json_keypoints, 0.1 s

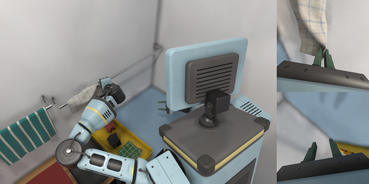R 506 -137 137, 76 40 -51, -65 38 -66, 40. L 601 249 449, 92 5 -38, 38 -5 92, 9. Base. Camera -122 456 1099, 60 -39 -70, -52 -85 2
{"right": {"points": [415.1, -185.8, 198.6, 525.7, -149.0, 157.3, 486.9, -125.9, 117.6]}, "left": {"points": [490.5, 243.0, 494.4, 606.9, 248.0, 462.1, 595.6, 249.5, 435.1]}, "base": [0.0, 0.0, 0.000]}

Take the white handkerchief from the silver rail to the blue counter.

{"right": {"points": [415.1, -185.9, 198.5, 525.7, -149.1, 157.2, 486.8, -125.9, 117.5]}, "left": {"points": [491.2, 242.9, 494.9, 606.8, 248.0, 460.5, 597.2, 249.3, 437.6]}}
